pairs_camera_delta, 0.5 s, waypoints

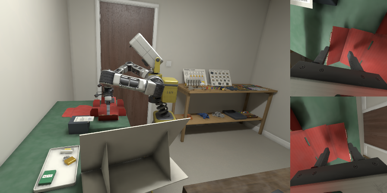R -351 16 1516, -13 79 60, -17 -61 77, 61. L -271 124 1162, 3 100 -8, -22 8 97, 60. Base. Camera 517, 6 -96 -28

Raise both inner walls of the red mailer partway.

R: position x=-11 y=-8 z=+50 rotation rx=-36.0 ry=+0.1 rz=-7.9 grip=-15 | L: position x=+11 y=+20 z=-46 rotation rx=+36.0 ry=-0.6 rz=+8.6 grip=-15 | base forward=+0 left=+0 turn_left=+0.0
